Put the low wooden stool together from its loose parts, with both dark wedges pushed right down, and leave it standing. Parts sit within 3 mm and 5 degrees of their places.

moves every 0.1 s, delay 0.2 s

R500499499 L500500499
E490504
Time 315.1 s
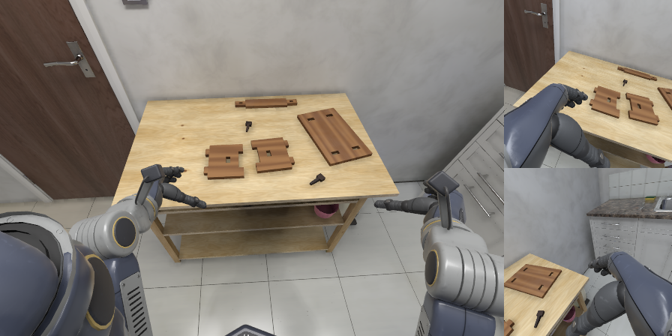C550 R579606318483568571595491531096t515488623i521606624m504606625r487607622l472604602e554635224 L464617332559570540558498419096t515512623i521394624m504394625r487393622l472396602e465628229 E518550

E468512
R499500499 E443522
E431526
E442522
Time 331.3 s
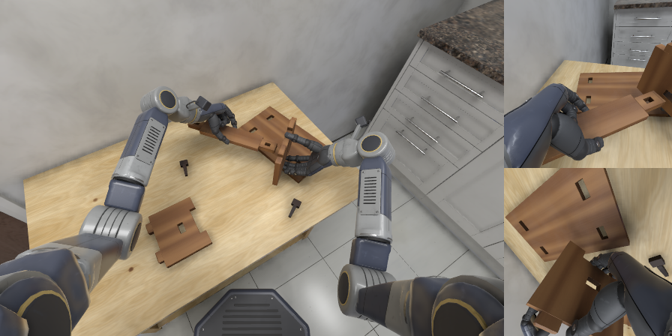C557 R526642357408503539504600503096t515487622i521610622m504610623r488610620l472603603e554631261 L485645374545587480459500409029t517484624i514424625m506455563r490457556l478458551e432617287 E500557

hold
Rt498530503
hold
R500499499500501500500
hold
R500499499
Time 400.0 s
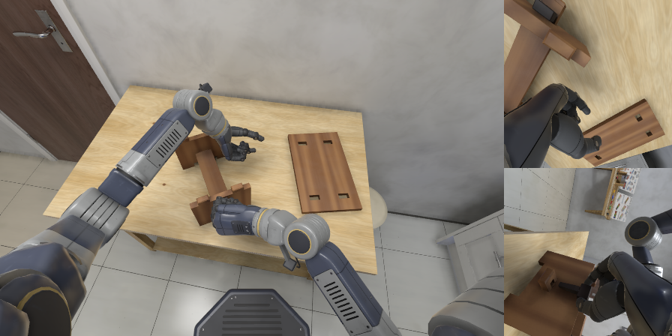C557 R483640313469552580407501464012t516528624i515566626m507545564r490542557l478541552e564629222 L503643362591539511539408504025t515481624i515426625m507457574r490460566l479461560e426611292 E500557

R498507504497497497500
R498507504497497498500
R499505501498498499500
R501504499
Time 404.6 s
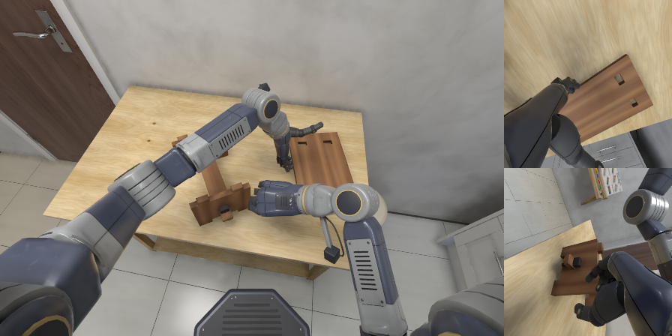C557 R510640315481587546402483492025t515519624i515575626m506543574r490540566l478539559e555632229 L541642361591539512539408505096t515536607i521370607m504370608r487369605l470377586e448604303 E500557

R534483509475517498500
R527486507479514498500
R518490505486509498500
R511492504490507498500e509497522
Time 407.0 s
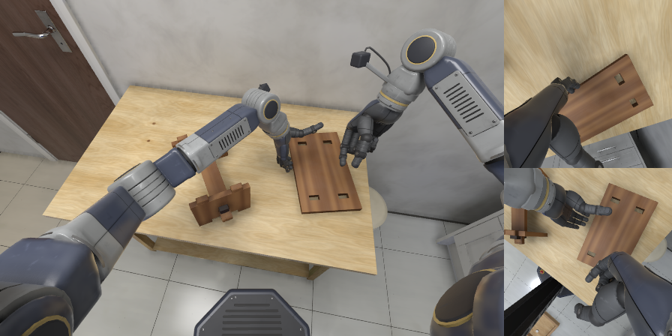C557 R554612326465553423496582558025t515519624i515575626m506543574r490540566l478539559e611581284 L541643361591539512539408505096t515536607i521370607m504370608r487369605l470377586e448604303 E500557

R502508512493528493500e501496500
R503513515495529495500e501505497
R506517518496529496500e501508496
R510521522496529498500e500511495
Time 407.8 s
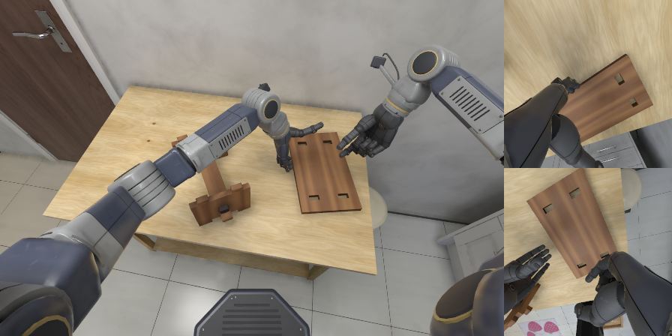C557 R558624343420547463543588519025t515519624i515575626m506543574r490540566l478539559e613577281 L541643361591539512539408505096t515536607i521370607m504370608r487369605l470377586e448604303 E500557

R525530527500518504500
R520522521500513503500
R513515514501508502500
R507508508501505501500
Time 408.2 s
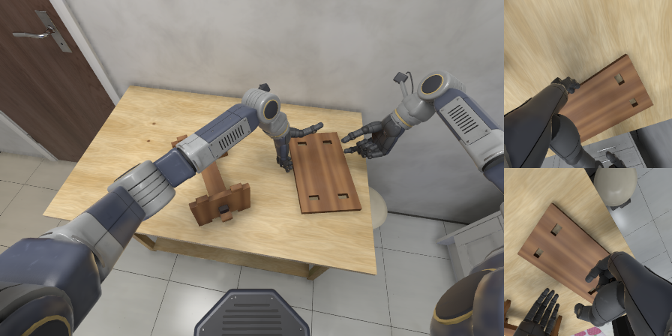C557 R570639358409541493541591502025t515519624i515575626m506543574r490540566l478539559e610586281 L541643361591539512539408505096t515536607i521370607m504370608r487369605l470377586e448604303 E500557

hold
hold
hold
hold
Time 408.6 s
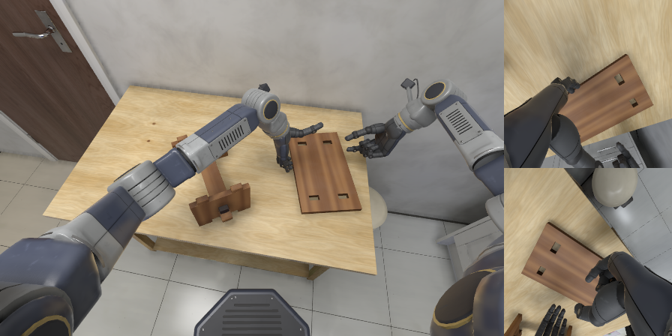C557 R574643362408539501539592499025t515519624i515575626m506543574r490540566l478539559e608587283 L541643360591539512539408505096t515536607i521370607m504370608r487369605l470377586e448604303 E500557

hold
hold
R498498499 L498499499
hold
L498499498
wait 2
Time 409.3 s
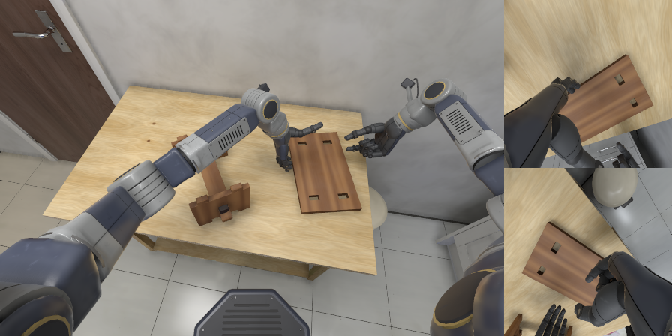C557 R574643362408539501539592499025t515519624i515575626m506543574r490540566l478539559e608587283 L541643361591539512539408505096t515536607i521370607m504370608r487369605l470377586e448604303 E500557

hold
Rt500494501i500509499m500501505r500500501
Rt499476500i501525497m499513525r499501515l501499504
Rt499459493i501543488m498547540r498524542l499507530
Rt500457486i505540486m498577530r495565545l495541545
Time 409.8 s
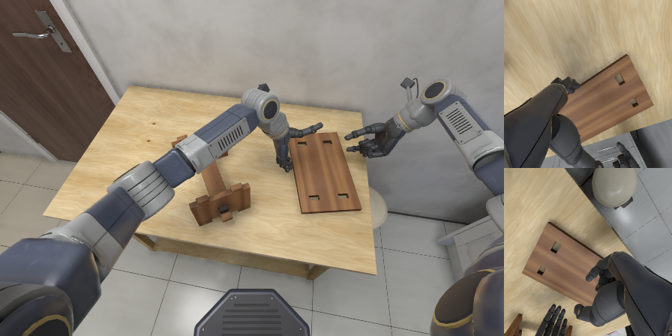C557 R574643362408539501539592499030t515516625i515579625m506543577r490540567l478539559e608587283 L541643360591539512539408505096t515536607i521370607m504370608r487369605l470377586e448604303 E500557

Rt499468483i503530484m499574508r498587521l489578526
Rt500482487i504515491r500567497l489577496
Rt501493492i502507495l495545482
Rt502497497r501509494l501514489
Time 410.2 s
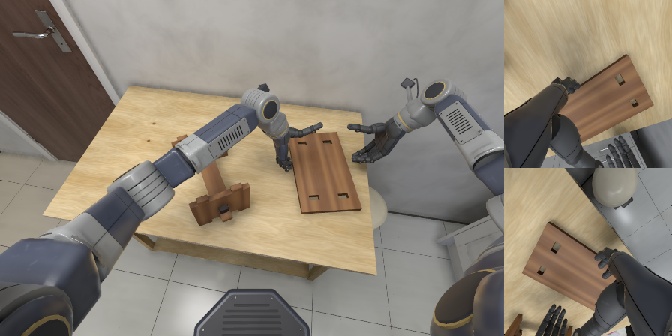C557 R574643362408539501539592499096t514468611i519626610m504622612r486612613l471595604e608587283 L541643360591539512539408505096t515536607i521370607m504370608r487369605l470377586e448604303 E500557

R499501498r500503498l502506494 L499501499
R498511498 L499512499500501500500
R498522498 L500523499
R497523498 L501524499
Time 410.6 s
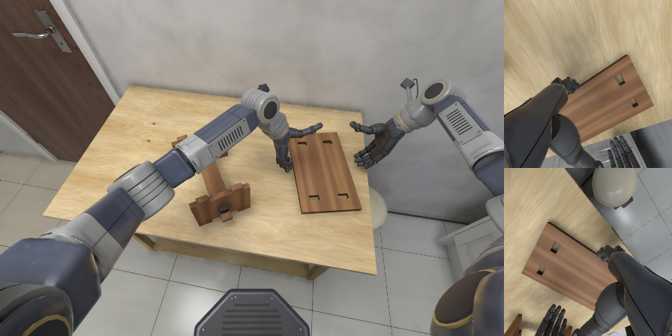C557 R574644362408539501539592499096t515464607i521630607m504630608r488630604l469623586e608587283 L541644360591539511539408505096t515536606i521370607m504370608r487369605l470377586e448604303 E500557

R496517499 L501518499500500500500
R496509499 L500510498
hold
hold
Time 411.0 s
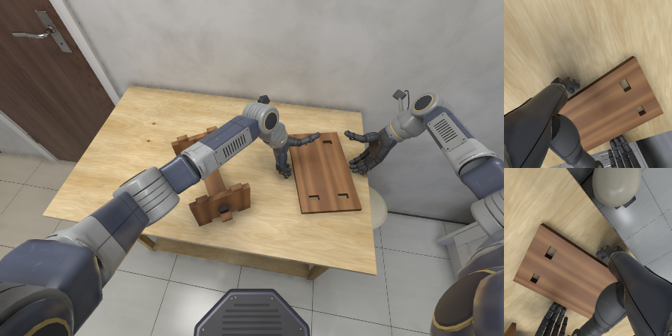C557 R572653362408539501539592499096t515464607i521630607m504630608r488631604l470623585e605591284 L541653360591539510539408505096t515536606i521370607m504370608r487369605l470377586e450606301 E500557

hold
R497499499 L503499500
R493499499 L506499500
R491499498e500498501 L507499499
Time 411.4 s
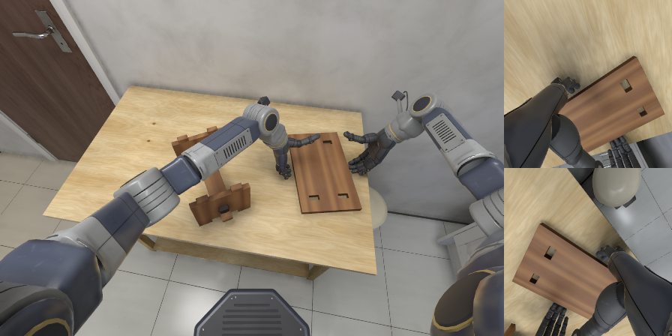C557 R572653362408539501539592499096t515464607i521630607m504630608r488631604l470623585e605592284 L542653360591539511539408505096t515536606i521370607m504370608r487369605l470377586e450607301 E500557

R492499498 L507499499
R491499498 L507499499
R490498498 L507498499
R490491498500499501500 L505490499500499499500i500501501m500502502e501495505
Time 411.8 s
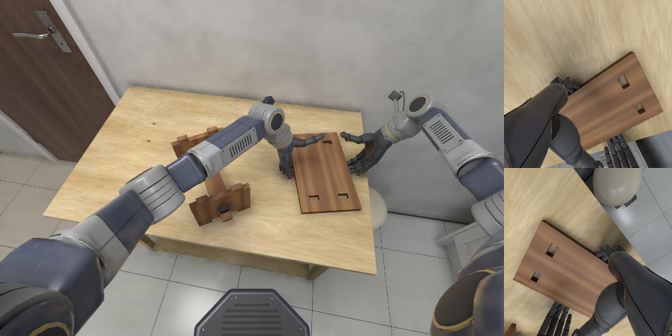C557 R570653362408540501540592499096t515464607i521630606m504632607r488631604l470623585e605591284 L545653361591540510540408505096t515536606i521369606m504368606r487369604l470377586e453605302 E500557

R488482499i500498502m500496504 L501481498m500503504
R482473498500498502500i500497502m500494504r500498502 L493472496501498497500i500503502m499505504
R475468496500497503500i500496503m500493505r500497502 L486466494501497497500i500504503m499507505r500503502
R472466496500496503500i500495503m499492505r500496503e502488504 L482465492500497497500m499508505
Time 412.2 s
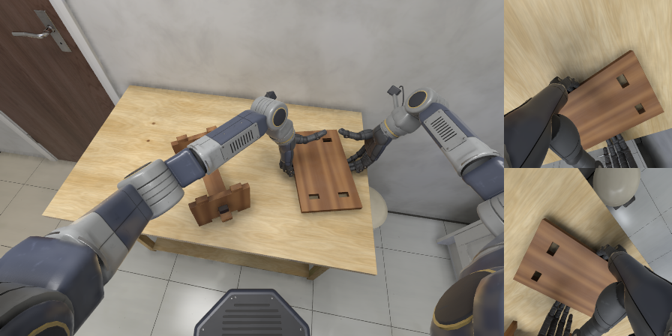C557 R568648362409541500541591500096t515464607i521633605m504635605r488633603l470623585e606590283 L544649360590542511542409506096t515536606i521367605m504365606r487367603l470377586e452603303 E500557

R472466496500496503500i500495504m499491506 L482466493500496497500i499505504m499509506r500504503
R472466497500496503500i500495504m499490506 L483466494501496497500m499510506
R471467497500496503500i500495504r500496503 L483466494501497497500i499505504r500504503e483498500
R469468496500496503500m499490505 L482467493500497497500i500505503m500511505e483498500
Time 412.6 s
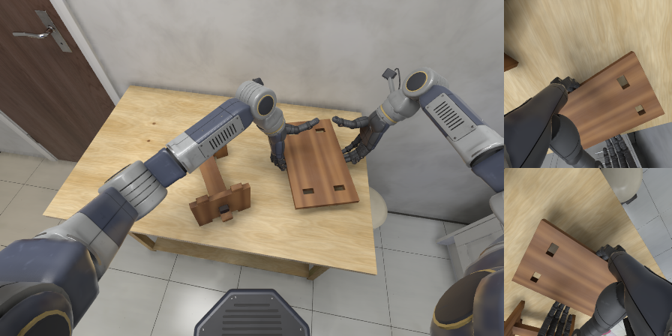C557 R559635361409541496541591502096t515464607i521631606m504634606r488632604l470624585e608585284 L535635358589542517541409508096t515536606i521369606m504366606r487368603l470377586e444604303 E500557

R467469495500495503500i500495503m499489505 L481469492500496497500i500505503e484499498
R464471494500495503500 L478470492501496496500i500505503m500511505r500504502
R462474494499496504500i500495503m499489505 L476473492501497496500m499511505
R460478494499496504500 L474477492501497496500
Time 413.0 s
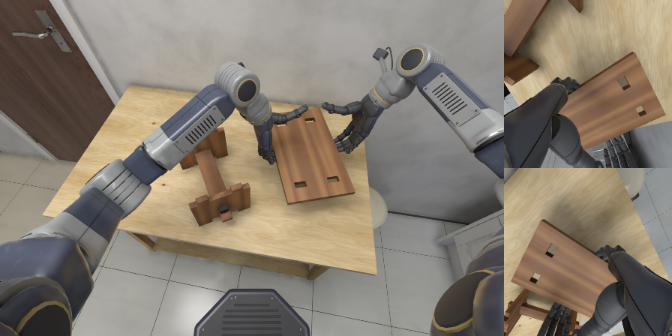C557 R549622360410542490542591505096t515464607i521630607m504632607r488631605l470624585e608580287 L525623356588543521541410510096t515536606i521370607m504368607r487369604l470377585e436603303 E500557

R458480494500496504500m499489505e488495515 L473480492501496496500m499511505
R456484492500496504500e487496515 L471484491501496496500r500502502
R455488491499496504500m499488506e485499515 L469488491501497496500m499511505
R454492492499496504500e483502515 L469492491501497496500
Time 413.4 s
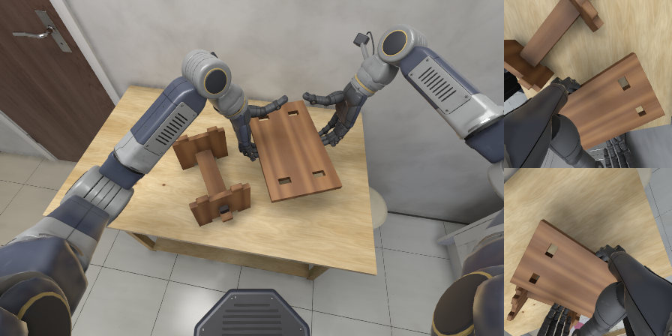C557 R535614359411542486542591507096t515464607i521630607m504632607r488630605l470624585e605577292 L511614353587543526541410512096t515536606i521370607m504368607r487370605l470377585e428604300 E500557

R453494492499497504500e481503516 L469494491501497496500m499512506
R453497491499497504500r500498501e480504515 L469497492501497497500r501502501
R454498491499497504500m499488506e479503515 L469498492501497497500
R454499491499497504500i499496503m499487506 L469499491501497496500m499513506
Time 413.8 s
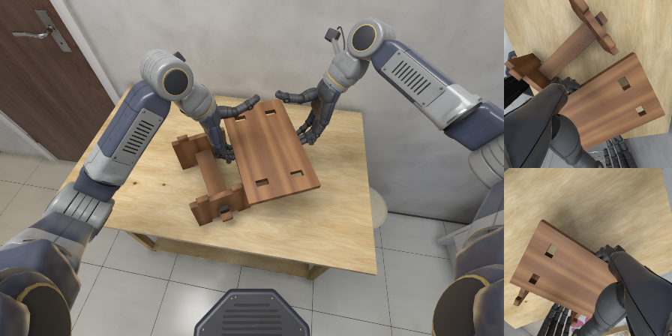C557 R519612356411542481542591509096t515464607i521630607m504632607r488630605l470624585e599575299 L495612350585543530540410514096t515536606i521371607m504368607r487370605l470376585e420607293 E500557

R454499490499497504500 L469499492e485510477
R454499490499497504500r500499501 L469499492502498496500r500501501e486509477
R454499490499497504500 L469499492502497496500e490509477
R454499490499497504500m500486507 L469500492501497497500m499514506e492509477
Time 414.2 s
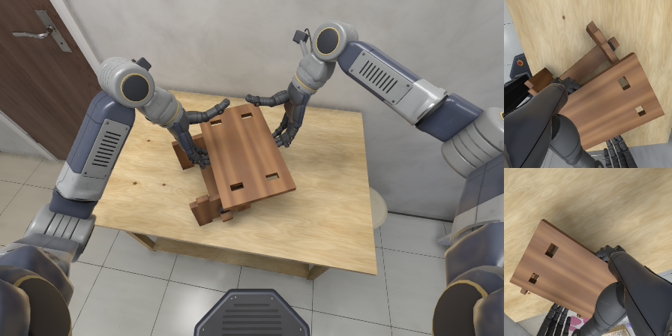C557 R503612354412543477541590510096t515464607i521630607m504632607r487630605l470624585e591575305 L479612347584543534539409516096t515536606i521371607m504368607r488370605l470376585e413610285 E500557

R455499491499497504500i500496503 L470500492501497497500e493508478
R459499491499497504500 L474499493i500503502e495508481
R465498491499498504500 L480499494502498496500e497507484
R477498492 L491499497m500514507
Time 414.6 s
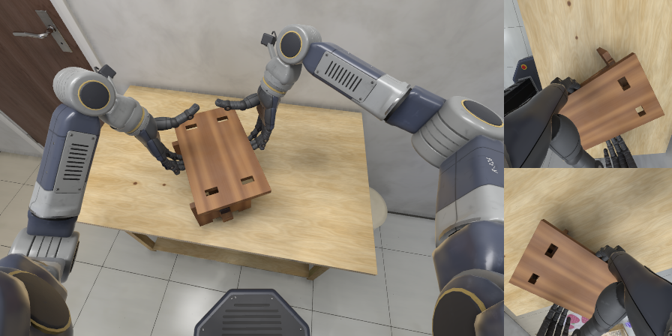C557 R487613352414543473541590512096t515464607i521630607m504631608r487630605l470624585e580574311 L464613344582543537539410518096t515536606i521371607m504369607r488370605l470376585e408613276 E500557

R488497494i500496502 Lr500501501
R493497495r500499500 L507498500m500515507
Rm500485506r500499500 Lm499515507r500501501
Rr500500499
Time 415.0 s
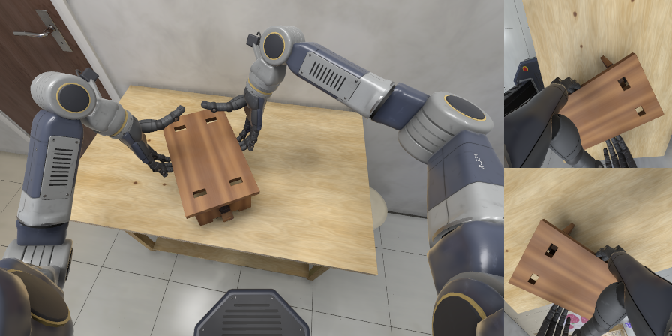C557 R481613352414543473541590513096t515464607i521629607m504631608r487630605l470624585e575573313 L458613343582542539538409518096t515536606i521371607m504368607r488369605l470376585e406614272 E500557

Rm500485507r500501500 Lm499516507
R492498495i500497502 L507499500i500502502
R492501496497499503500 L506503500500499495500
R491503497495498502500m499485507 L506506501498499493500
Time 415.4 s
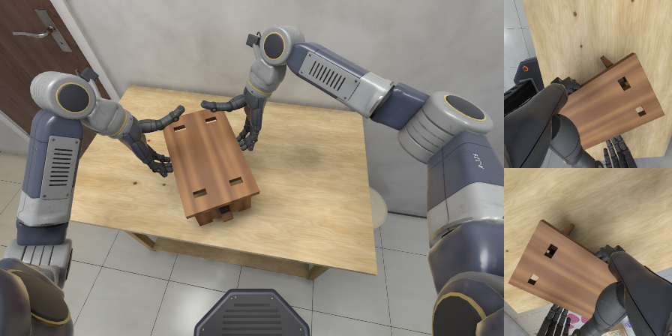C557 R481613352414543473541590513096t515464607i521629607m504631608r487631604l470624585e575573313 L458613343582543539538409518096t515536606i521371607m504369607r488369605l470376585e406614272 E500557

R491503497496498502500l500501498 L506506501
R492502495497499503500i500498502 L507504501500500495500i500503501
R492502494 L507503501m499517507
R492502494 L508503500m499517508r500501500
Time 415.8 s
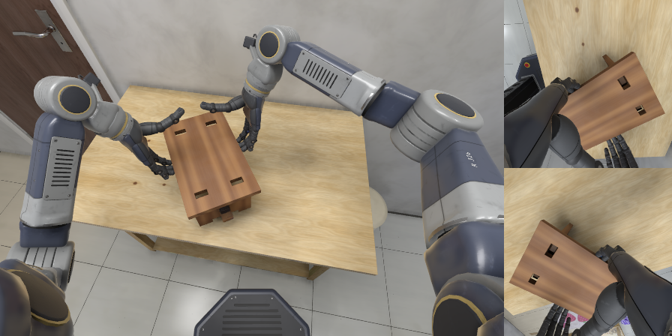C557 R481615352416544470543590511096t515464607i521629607m504631608r487631604l470623585e572573314 L458615343583541538536409522096t515536606i521370607m504369607r488370605l470376585e407615271 E500557

R492502494m499484507 L508503500r499500500
R492502494 L507503500m499517508r499500500
R492502495 L507503501i500502502
R492502495 L508503501r501500500
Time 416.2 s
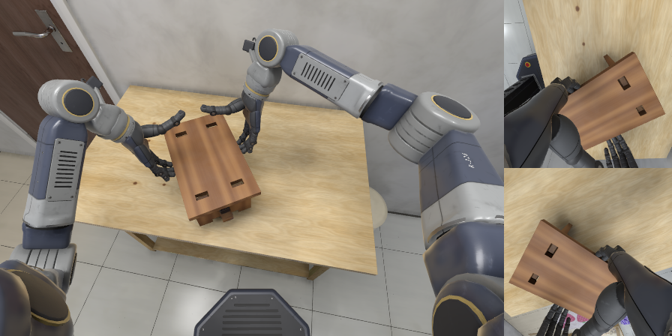C557 R481617352416544469543590510096t515464607i521630607m504631608r487631604l470623586e571574314 L458617343583542537535409522096t515536606i521371607m504369607r487369604l470376585e408616270 E500557

L508501500m499518508r501500500
Rm500483508
Li500501501
hold
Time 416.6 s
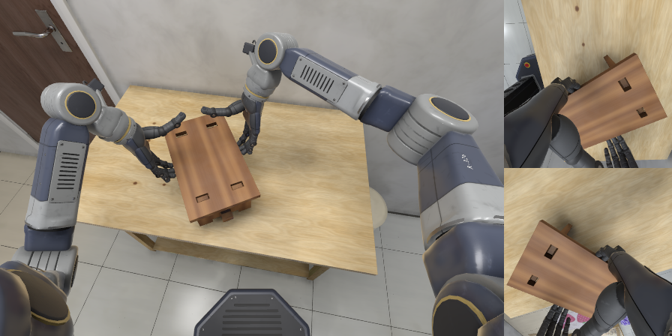C557 R480619352416544469543589510096t515464607i521630607m504631608r487631604l470623586e571575314 L457619343583542537536409522096t515536606i521371607m504369608r488369604l470376584e408617269 E500557

L508499500
R492500495498500504500 L507501501501499496500
R492503495497500504500m500482508 L507504502500499495500m499519508
R491505496496500503500 L507505502499500495500
R491504496495500503500 L507504502499500495500
L508502501
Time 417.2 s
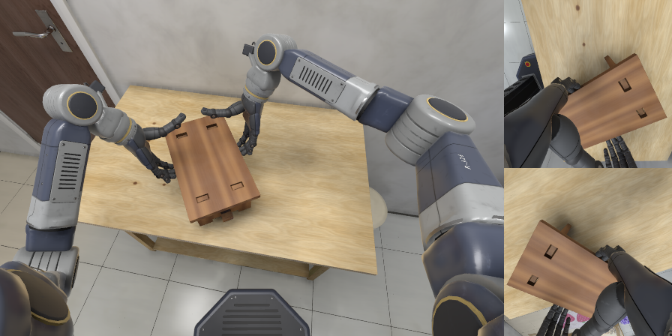C557 R480620353416544469544589509096t515464607i521630607m504631608r487631604l470623586e571575314 L457620344583542537535409524096t515536606i521370607m504369608r488369604l470376584e408617269 E500557

Lm498519508
hold
Ri500498501 L508499501
R493498495m499482507 L507499501i500501500
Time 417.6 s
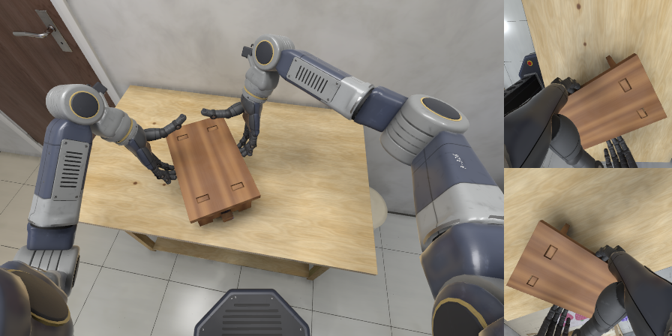C557 R480621353417545468545589507096t515464607i521630607m504631608r487631604l470623586e569576314 L457621344583542536535410526096t515536606i521371607m504370608r488369604l470376584e409617269 E500557

R500499498 L502499498
R508498501 L495499495
R515494502e511500497 L491499494i500499500e498502490
R520487501i500501499e515496497 L489497495m500511504e491497491
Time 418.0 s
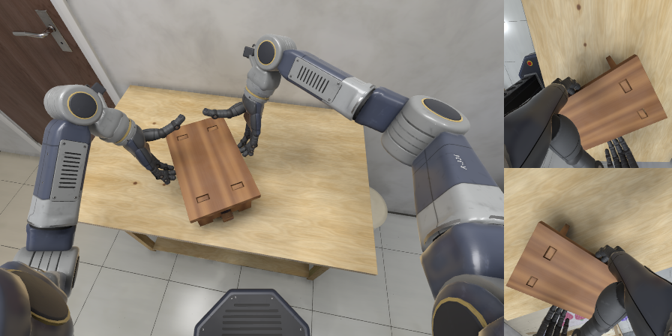C557 R482622353416544467544589507096t515464607i521628608m503626610r487631604l470623586e569576314 L456621343584541536534409525096t515536606i521372607m503374610r488369604l470376584e409617269 E500557

R521474495i500502499m501499501e519491496 L488487500m500504502e480486500
R520463490m501513496e521487496 L488477507m501491497e473475510
R520457487m501515494e520484496 L491470512m501485494e475469518
R519457487m500512495e518483496 L494469514m501486494e478467520
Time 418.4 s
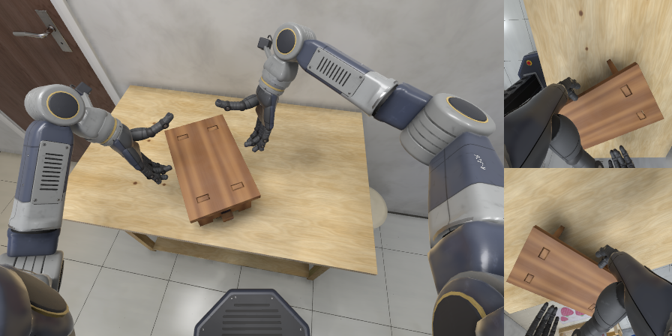C557 R489613353415541467542591506096t515464607i521629607m504615614r487631604l470623586e576574313 L451617343584539537531408525096t515536606i521370607m503386615r488369604l470376584e404615266 E500557

R516463489m500506497 L497473512m501492496e485473518
R512472491 L498479509m500496498e493482514
R507485494 L499488504
R502495497
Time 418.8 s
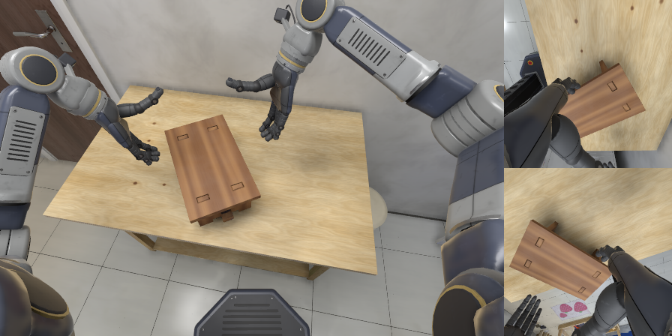C557 R497596348415541468542591505096t515464607i521630607m504630609r487631604l470623586e584567310 L448606349584539537531408525096t515536606i521370607m504371609r488369604l470376584e395602274 E500557

R500499499
hold
hold
hold
